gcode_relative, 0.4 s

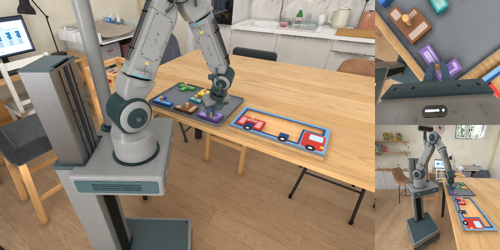R 336 274 34, -17 37 -91, 91 41 0, 15. Base. Camera 272 -596 555, -4 83 -56, 100 3 -2

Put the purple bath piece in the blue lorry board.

G91 G1 X0.0 Y-0.3 Z29.9 A0.0 B0.0 C0.0 S8.4
